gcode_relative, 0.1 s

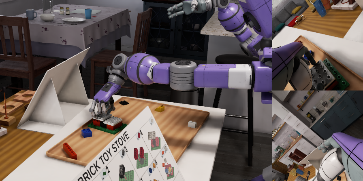R 496 -248 417, 28 94 -21, 94 -31 -12, 96, tips 15 -12 123, 21 106 124, 4 106 125, -13 107 122. L 709 173 44, -2 0 -100, -44 -90 1, 33, tips 16 -14 109, 15 -80 111, 6 -45 63, -10 -43 56. Base. Camera 190 1570 680, 25 -91 -33, -96 -28 3

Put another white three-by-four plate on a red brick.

T2 G91 G1 X-0.5 Y-0.2 Z-0.2 A0.0 B0.0 C0.0 S18.1
